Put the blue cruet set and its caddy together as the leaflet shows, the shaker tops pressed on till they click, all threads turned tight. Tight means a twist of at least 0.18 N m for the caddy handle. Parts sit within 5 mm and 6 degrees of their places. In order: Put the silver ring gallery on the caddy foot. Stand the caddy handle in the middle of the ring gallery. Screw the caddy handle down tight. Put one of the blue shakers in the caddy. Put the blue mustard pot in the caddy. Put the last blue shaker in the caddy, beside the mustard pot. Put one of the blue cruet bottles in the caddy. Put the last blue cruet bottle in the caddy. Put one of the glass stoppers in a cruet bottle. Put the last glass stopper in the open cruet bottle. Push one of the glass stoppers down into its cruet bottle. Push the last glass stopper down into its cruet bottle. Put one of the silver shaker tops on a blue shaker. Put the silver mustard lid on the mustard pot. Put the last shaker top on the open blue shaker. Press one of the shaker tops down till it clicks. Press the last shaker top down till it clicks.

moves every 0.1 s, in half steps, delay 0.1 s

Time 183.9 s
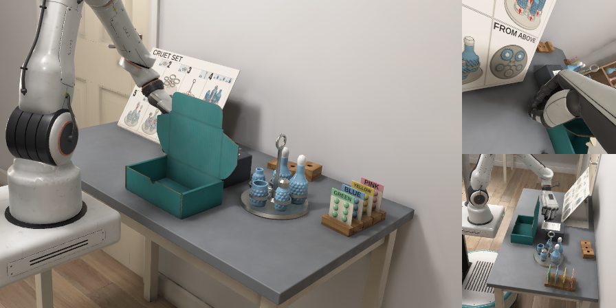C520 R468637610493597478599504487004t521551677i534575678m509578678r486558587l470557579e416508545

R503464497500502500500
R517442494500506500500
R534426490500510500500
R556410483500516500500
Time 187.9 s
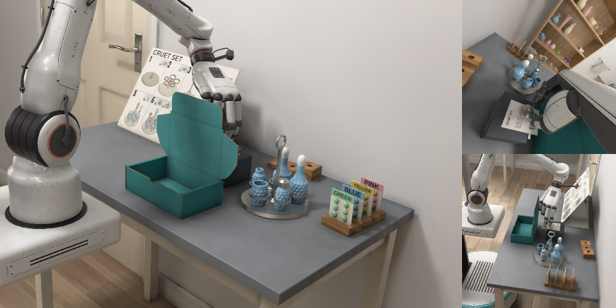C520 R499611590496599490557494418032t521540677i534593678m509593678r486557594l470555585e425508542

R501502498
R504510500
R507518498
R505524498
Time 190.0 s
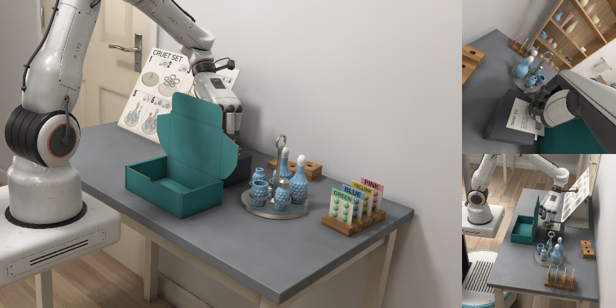C520 R500618591496599490557494418005t522552677i534577679m509579678r486557594l470555585e427510545

Rt500508498i499497499m500499499r500500498l500501498
Rt500508498r500500496l500500497
Rr500500496l501500496
Rt501506499r500500496l501501496
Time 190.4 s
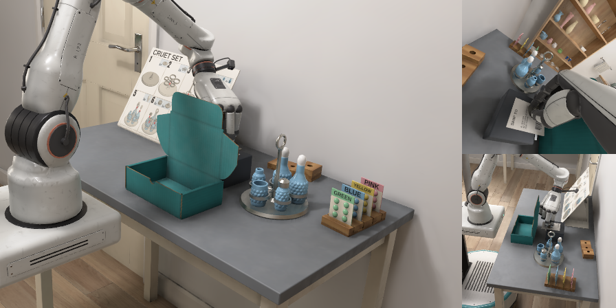C520 R500618591496599491557494418004t521552677i534576679m509579678r486557592l470556583e427510545

Rr500500496
Rr500501497l500501497
Rm500498499r500501497
hold
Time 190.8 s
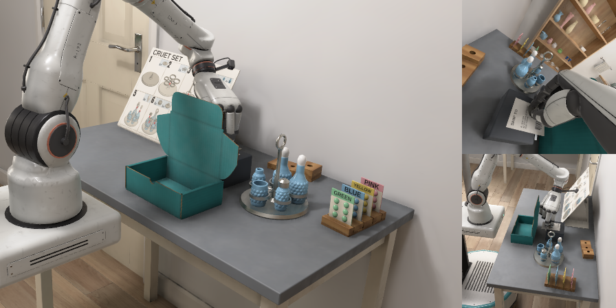C520 R500618591496599490557494418003t521552677i534576679m509579678r486558587l470557578e427510545

R501496498
R501484498
R499474497
R499470497
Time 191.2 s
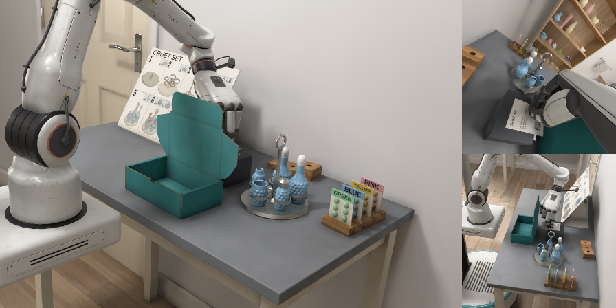C520 R500616591496599490557494418003t521553677i534576679m509579678r486558585l470557577e427510545

R499474497
R500484500
hold
hold
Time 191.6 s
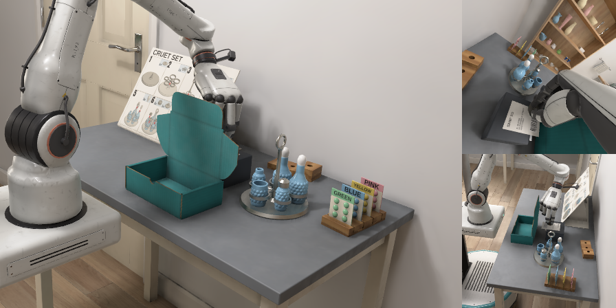C520 R500612591496599491557494418003t521553677i534576679m509579678r486558585l470557577e426509543

R499500497
hold
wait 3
R499482497
R500462494502502501500
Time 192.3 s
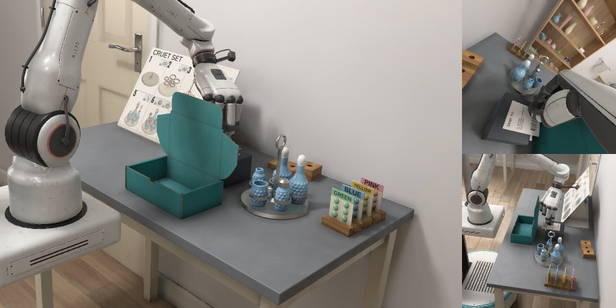C520 R500612591496599490557494418003t521553677i534576679m509579678r486558585l470557577e426509543

R511444483501506503500
R524434466499510504500
R545432445498516506500
R562442423499522508500
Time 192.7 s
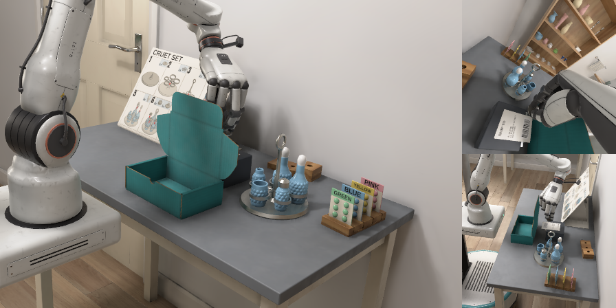C520 R503600586493599491552496415003t521553677i534576679m509579678r486558585l470557577e425508540

R571474407499524508500
R568504398497522507500t502506498r499501499
R561534406496518505500
R550552421497514503500
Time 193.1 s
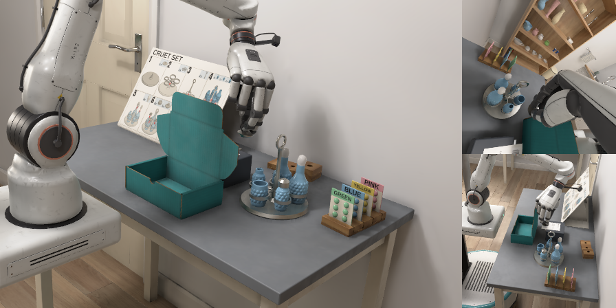C520 R518596566486599492537498407003t521553677i534576679m509579678r486558585l470557577e431508537

R538556442497510503500
R529548460497506501500
R518536475498504499500
R507522488
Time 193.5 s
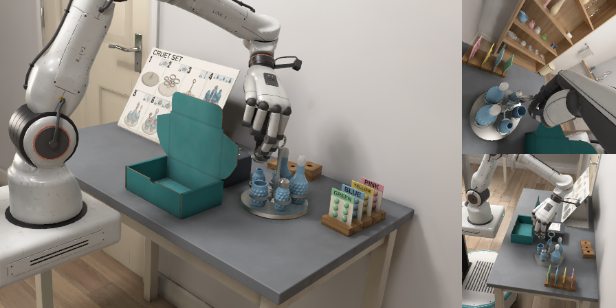C520 R525607555482598492531498405003t522553677i534576679m509579678r486559585l470557577e439511537

R502510494
hold
hold
hold
hold
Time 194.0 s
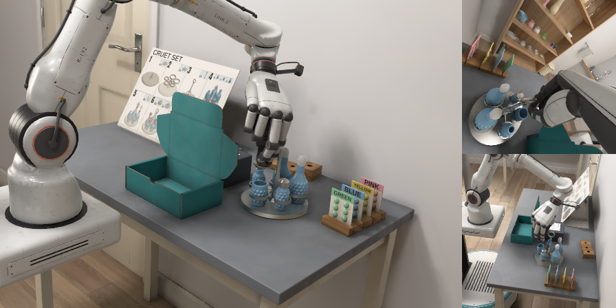C520 R526609554483598492531498405003t522553677i534576679m509579678r486559585l469557577e440511537

hold
R497498501
hold
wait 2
R501510496509500499500
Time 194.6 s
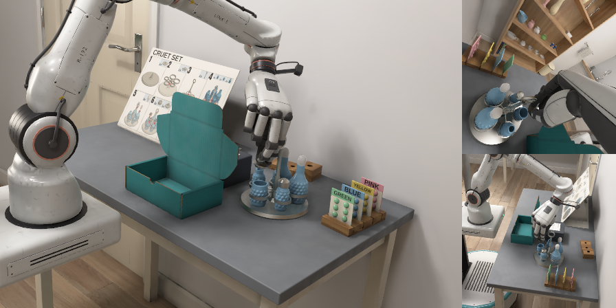C520 R526609554483598492531497405003t522553677i534576679m509579678r486559585l469557577e440511537

R501520496517500500500
R500528494523500501500
R502528494526502499500
R502526494522502498500
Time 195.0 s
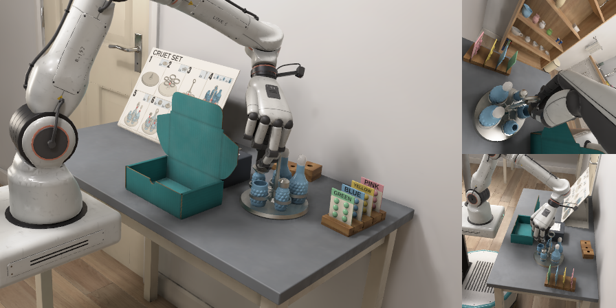C520 R527613555483598502531508405003t522553677i534576679m509579678r486559585l469557577e439510535

R500518494516500498500
R498514495509500499500
R496508494
R498506495
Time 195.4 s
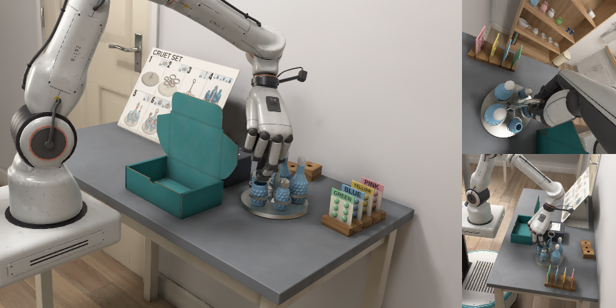C520 R527618554483597515530519407003t522553677i534576679m509579678r486559585l469557577e438509531

R498504495
hold
R498502499
R499502497498500499500
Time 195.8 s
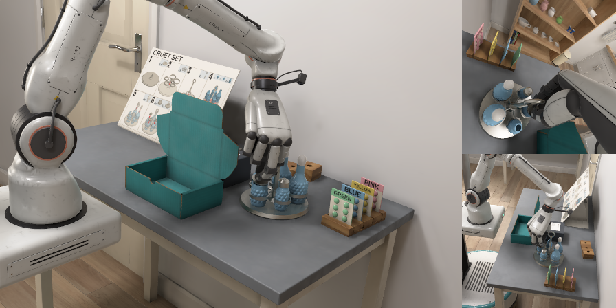C520 R527620554483597515530519407003t522553677i534576679m509579678r486559585l469557577e438509531

R500502496496500499500
R501500498494500500500
R500500500490500498500
R499500504484500498500
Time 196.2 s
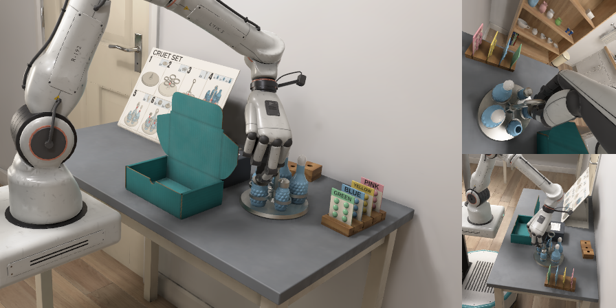C520 R527620553484598512530517406003t522553677i534576679m509579678r486559585l469557577e438510532

R496500509479500498500
R497504512479500498500
R496506509482498497500
R497506507484498498500
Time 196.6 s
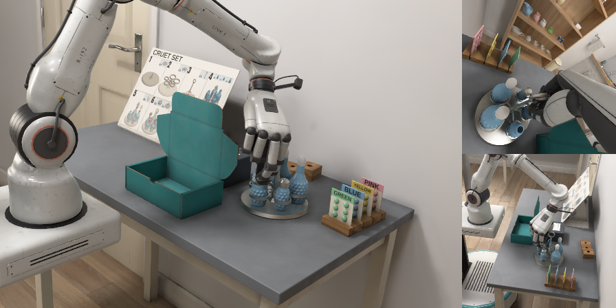C520 R527621554485599499530503405003t522553677i534576679m509579678r486559585l469557577e441512537

R498504506488500497500
hold
hold
hold
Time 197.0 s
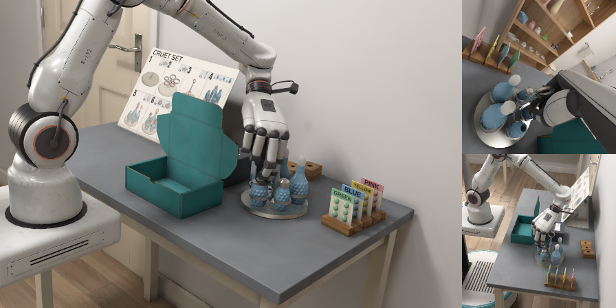C520 R527622555487599490531494405003t522553677i534576679m509579678r486559585l469557577e443514540

Rt500503499i500498499m500499499
Rt500501500i500501500m500499500
R499498497t500499500m500501500
R498494499t500498500i500502500m500502500
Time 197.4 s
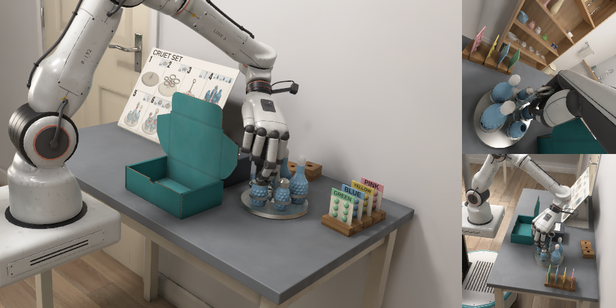C520 R527622555487599490531494405004t522552677i534576679m509579678r486559585l469557577e443513540

R498478499t500498500i500502500m500503500
R498458499t500497500i500503500m500503500
R495436496t500493500i499511500m500508500r500500503l500500502
R492428493t500493500i499511500
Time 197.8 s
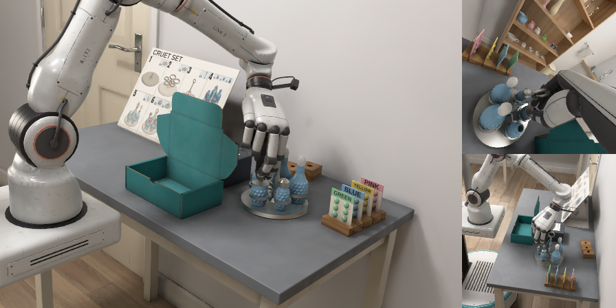C520 R527618555487599490531494405009t521550677i534579679m509582678r486559585l469557577e441513539

R494452493t500496500i500508499l500500502
R497482497499502502500r500500503l500500502
Rl500500502
Rr500500503l501500502
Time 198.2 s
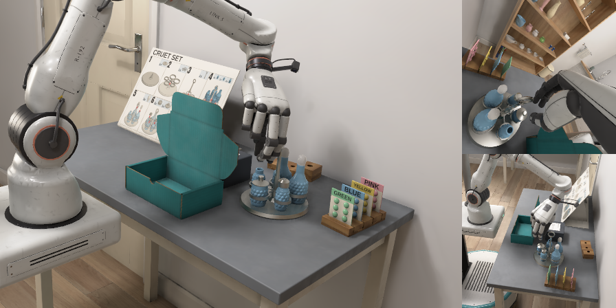C520 R526607554487599490530495405024t521544677i534589678m509589678r486559588l469557580e438511537

Rr500500503l501500502
Rl501500502
Rt500498500i500503501m499499499
Rt500486503i499517504m498490492
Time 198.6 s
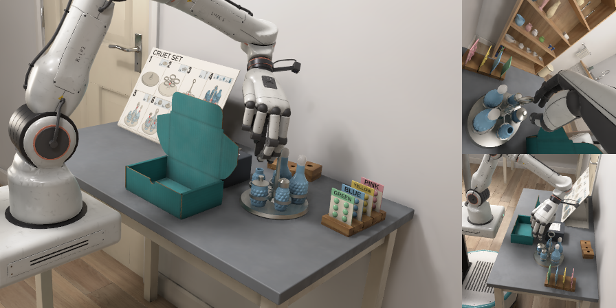C520 R526608554486599490530494405024t521544677i534590678m509589678r486558592l469557583e438511537

Rt499466503i495538503m498474466r500499501
Rt500453499i490548498m500474443l500499501
Rt500457495i491539494m501489447r500499501
Ri493520495m501498470l501499501
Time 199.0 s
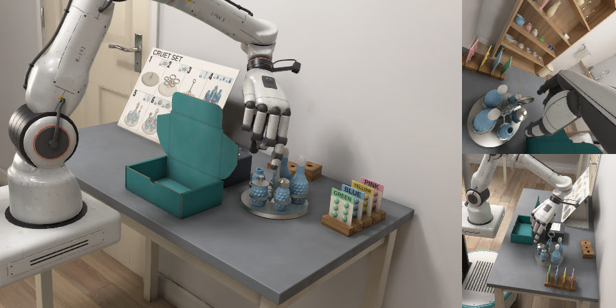C520 R526608554486599490530494405074t521502679i526636680m508560628r486558593l469556584e438511537

Rm501499489
Rm501500493
hold
R498496499t501508502i500497501m500501497
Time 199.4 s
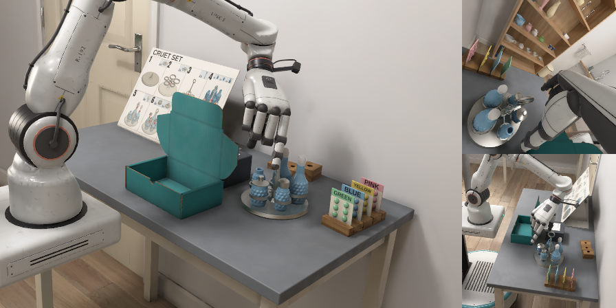C520 R526608554486599490530494405099t521485675i522648676m509561607r486557594l470556585e438511537

R496484499t501514502i500492502
R494470500t500516501i499489502
R487454501501502498500t500511500i500488501
R475442503503504497500t500509500i500489500
